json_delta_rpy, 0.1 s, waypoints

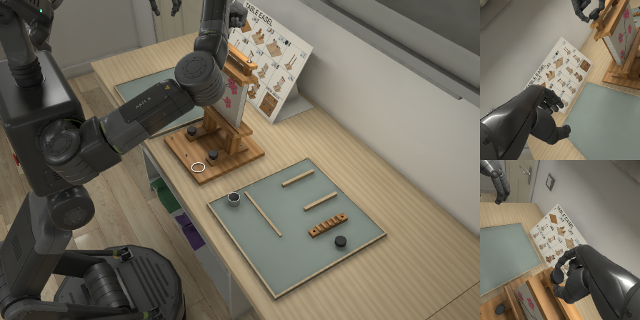R 553 36 1232, -14 4 -99, 84 53 -9, 17, tips 8 25 124, 22 69 125, 7 45 70, -10 42 61, -22 41 57. L 497 344 1191, 0 0 -100, -87 50 0, 37, tips 15 -21 124, 21 -73 125, 4 -73 125, -12 -73 122, -27 -75 109. Base. Camera -40 -1010 1887, 37 61 -70, 85 -53 0

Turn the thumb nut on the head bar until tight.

{"right": {"position": {"x": 0.0, "y": 0.8, "z": 0.5}, "rotation": {"roll": -0.7, "pitch": 0.5, "yaw": -0.2}, "thumb": {"thumb_x": -6.7, "thumb_y": 1.2, "thumb_z": 0.0}, "index": {"index_x": 6.5, "index_y": -1.1, "index_z": -0.1}, "middle": {"middle_x": 0.0, "middle_y": 0.0, "middle_z": -0.8}, "little": {"little_x": 0.4, "little_y": 0.0, "little_z": -0.3}}, "left": {"position": {"x": -0.1, "y": -0.3, "z": 0.1}, "rotation": {"roll": -0.1, "pitch": 0.0, "yaw": 0.2}, "grip": 0.39, "thumb": {"thumb_x": -0.1, "thumb_y": -0.1, "thumb_z": 0.0}, "index": {"index_x": -0.1, "index_y": 0.7, "index_z": 0.0}, "middle": {"middle_x": 0.0, "middle_y": -0.1, "middle_z": 0.0}, "ring": {"ring_x": 0.0, "ring_y": -0.3, "ring_z": 0.0}, "little": {"little_x": -0.4, "little_y": 0.2, "little_z": 0.0}}, "base": {"forward": -0.2, "left": 0.1, "turn_left": 0.0}}
